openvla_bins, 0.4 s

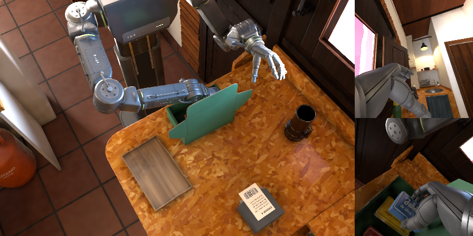R 138 -66 1385, 5 47 88, 88 -44 18, 48, tips 13 5 104, 18 65 105, 4 66 105, -10 66 103, -23 63 91. L 278 -126 1080, 2 100 -2, -54 3 84, 81, tips 13 10 103, 18 -89 104, 3 -90 105, -11 -90 102, -24 -88 86. Base. Camera 1307, -5 -46 -89

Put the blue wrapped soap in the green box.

130 145 158 128 129 129 105 128 128 128 128 128 128 128 128 128 127 128 127 128 128 128 128 128 128 128 128 128 255 128 128 128 128 128 128 128 128 128 128 128 128 128 128 128 128 128 128
